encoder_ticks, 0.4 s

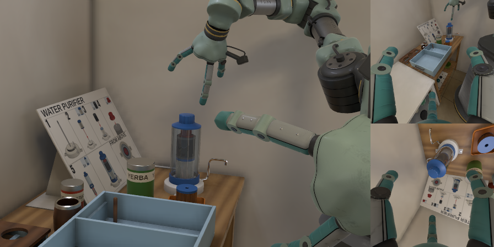R joints 57 132 -49 127 -134 115 132, 126 -645 341, -6 -54 -84, 97 15 -17, 142, tips 0 -82 146, 71 41 147, -71 41 146. L joints 57 34 -27 100 -90 95 -138, 468 70 355, -13 -95 -28, -94 3 34, 142, tips 0 82 147, 71 -41 147, -71 -41 147. Torso joints 416. Base. Camera 781 390 498, -50 -84 -22, -86 50 4
2694,3555,1495,3496,519,3355,3550,142,0,-82,146,71,41,147,-71,41,146,2694,2437,1743,3189,1026,3129,481,142,0,82,147,71,-41,147,-71,-41,147,416,0,0,2048

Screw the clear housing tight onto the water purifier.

done
